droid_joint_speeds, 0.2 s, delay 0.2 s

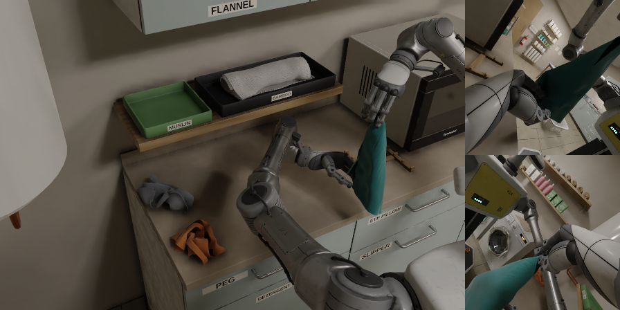R joints 82 41 -32 84 139 -94 -60, 565 -28 343, -12 40 -91, -67 64 37, 0, tips 19 54 131, 28 60 137, 7 55 135, -11 52 132. L joints 70 24 -49 50 146 -97 -4, 588 -11 123, -96 -22 -18, -22 98 0, 12, tips 16 -36 134, 25 -65 135, 6 -65 135, -11 -65 132. Torso joints 663. Base. Camera -330 543 996, 78 -18 -61, -23 -97 -1

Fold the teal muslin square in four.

[0.00, 0.00, 0.00, 0.00, 0.00, 0.00, 0.00, 1.00, 0.000, 0.000, -0.005, 0.000, 0.000, 0.000, 0.000, 0.000, 0.000, 0.000, 0.000, 0.000, 0.00, 0.00, 0.00, 0.00, 0.00, 0.00, 0.00, 1.00, 0.002, -0.033, -0.009, -0.004, 0.019, -0.005, 0.000, 0.013, -0.004, 0.000, 0.007, 0.000, 0.000, 0.000, 0.000, 0.00]
